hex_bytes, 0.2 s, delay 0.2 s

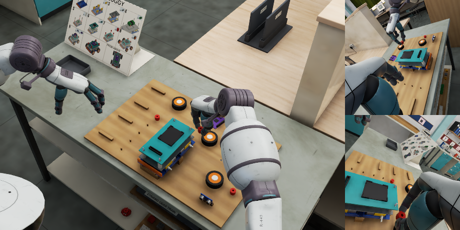R 93 987 882, -3 100 4, -49 -5 87, 5, tips 21 39 153, 24 73 155, 9 56 79. L -315 919 908, 0 100 0, -99 0 -13, 113, tips 21 9 153, 34 -124 155, 9 -125 155. Base. Camera 1905, 0 72 69, 100 0 0

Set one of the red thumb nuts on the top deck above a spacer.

8208778938097F87D3FF98008008008008008008008008008008008008008008000D5800800800800800800800800800800800800
